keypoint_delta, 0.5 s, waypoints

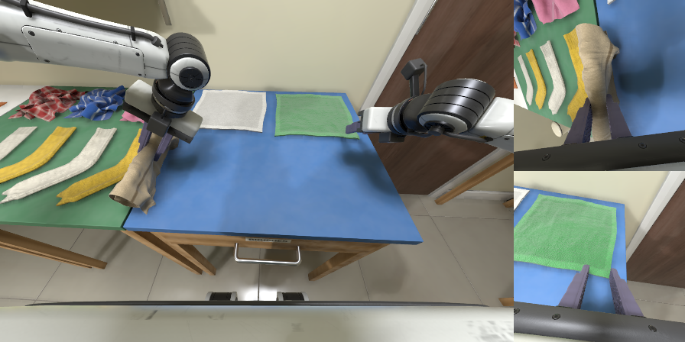R 298 328 415, 4 71 70, 100 0 -5, 39. L -267 314 309, -61 79 3, 79 61 -5, 24. Base. Head 0 52. Camera 1181, 0 78 62, 100 0 0

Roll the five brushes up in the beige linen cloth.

R500500500 L523516499496497499505503499 B500500500 E501500
